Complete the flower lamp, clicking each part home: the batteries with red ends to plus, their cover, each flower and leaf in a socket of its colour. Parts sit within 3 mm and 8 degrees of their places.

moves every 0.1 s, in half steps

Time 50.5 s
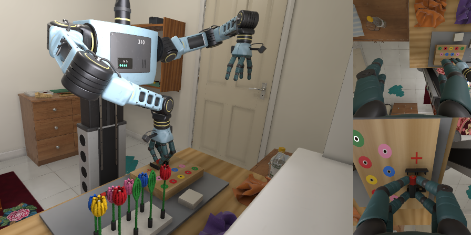C516 R492597442505600507424500564008t518489631i519514631m481513631r481488631e447516381 L566516479500600500435500424112t519566631i519434631m481434631r481566631e544473551

Rt500510496
hold
hold
R498498496503498495500
R499500494506496492500
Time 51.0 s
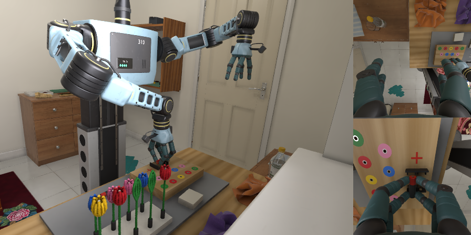C516 R492597442506600508423500564008t518489631i519514631m481513631r481488631e446516380 L566516479500600500435500424112t519566631i519434631m481434631r481566631e544473551

R496506492
R495514494502496497500
R497516498495498504500
R500514503488498511500
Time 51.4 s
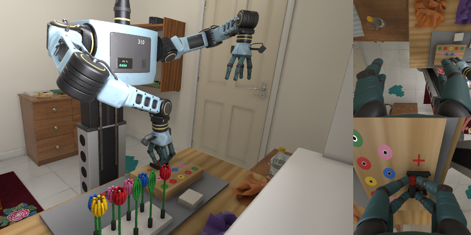C516 R492599441507599508422501563008t518489631i519514631m481513631r481488631e445516379 L566516479500600500435500424112t519566631i519434631m481434631r481566631e544473551

R500510503488500511500
hold
Ri500482492m500482491r500516492
Rt500512495i500480491m500480490r500519491
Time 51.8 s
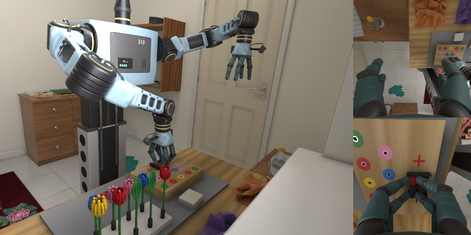C516 R492600441503600503422500563008t518489631i519514631m481512631r481488631e448517382 L566516479500600500435500424112t519566631i519434631m481434631r481566631e544473551

Rt500511495i500482492m500482491r500517492
Rt500510496i500484493m500483492r500516493
Rt500505498i500492497m500491496r500508497
Rt500500501i500499500m500499500r500501500
Rt500498500i500502500m500502500r500498500
